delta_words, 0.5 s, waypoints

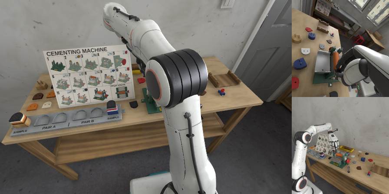R 12 423 572, 0 100 0, 95 0 -30, 13, tips 21 50 176, 34 84 177, 9 85 177, -14 61 79, -31 59 72. Base. Head -10 46. Camera 588, 0 72 70, 100 0 0

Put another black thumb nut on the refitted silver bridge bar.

R down 1 tipaway 0 open 4t500498500i500503500m500503500r500500500l501500500 B500500500 E501500
